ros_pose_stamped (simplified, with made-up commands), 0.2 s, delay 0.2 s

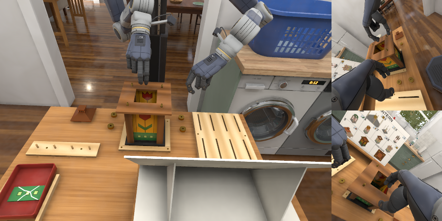R 393 -7 215, 5 0 -100, 100 1 5, 46, tips 15 16 125, 23 77 126, 6 77 126, -10 40 66, -21 39 59. L 393 193 176, 0 0 -100, -34 94 0, 36, tips 15 -22 125, 24 -73 126, 6 -72 125, -10 -41 66, -21 -39 60. Base. Camera 973 46 577, -74 4 -67, 0 100 6
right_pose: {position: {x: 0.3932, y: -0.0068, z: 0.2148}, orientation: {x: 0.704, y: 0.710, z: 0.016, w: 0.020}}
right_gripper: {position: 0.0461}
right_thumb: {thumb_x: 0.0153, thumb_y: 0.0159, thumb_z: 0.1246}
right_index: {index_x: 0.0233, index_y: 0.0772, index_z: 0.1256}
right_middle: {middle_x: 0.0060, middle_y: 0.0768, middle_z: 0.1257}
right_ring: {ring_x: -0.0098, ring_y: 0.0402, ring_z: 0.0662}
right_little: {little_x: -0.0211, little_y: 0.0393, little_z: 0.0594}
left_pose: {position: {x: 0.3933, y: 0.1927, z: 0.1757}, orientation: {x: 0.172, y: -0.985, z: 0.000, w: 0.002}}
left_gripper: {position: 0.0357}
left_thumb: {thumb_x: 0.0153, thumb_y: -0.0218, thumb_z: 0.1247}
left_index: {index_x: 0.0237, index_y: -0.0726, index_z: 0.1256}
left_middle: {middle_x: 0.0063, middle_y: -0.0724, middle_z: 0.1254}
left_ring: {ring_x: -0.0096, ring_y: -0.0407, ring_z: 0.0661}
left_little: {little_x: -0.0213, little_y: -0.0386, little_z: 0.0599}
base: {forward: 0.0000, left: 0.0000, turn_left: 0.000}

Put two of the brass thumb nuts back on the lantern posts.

right_pose: {position: {x: 0.4277, y: -0.0624, z: 0.2259}, orientation: {x: 0.679, y: 0.725, z: 0.080, w: 0.077}}
right_gripper: {position: 0.0273}
right_thumb: {thumb_x: 0.0158, thumb_y: 0.0306, thumb_z: 0.1217}
right_index: {index_x: 0.0228, index_y: 0.0667, index_z: 0.1241}
right_middle: {middle_x: 0.0060, middle_y: 0.0661, middle_z: 0.1233}
right_ring: {ring_x: -0.0099, ring_y: 0.0402, ring_z: 0.0644}
right_little: {little_x: -0.0212, little_y: 0.0388, little_z: 0.0581}
left_pose: {position: {x: 0.4145, y: 0.1744, z: 0.1161}, orientation: {x: 0.172, y: -0.985, z: -0.001, w: 0.000}}
left_gripper: {position: 0.0362}
left_thumb: {thumb_x: 0.0154, thumb_y: -0.0215, thumb_z: 0.1247}
left_index: {index_x: 0.0236, index_y: -0.0727, index_z: 0.1256}
left_middle: {middle_x: 0.0063, middle_y: -0.0722, middle_z: 0.1253}
left_ring: {ring_x: -0.0096, ring_y: -0.0409, ring_z: 0.0658}
left_little: {little_x: -0.0211, little_y: -0.0386, little_z: 0.0599}
base: {forward: 0.0001, left: 0.0001, turn_left: 0.000}
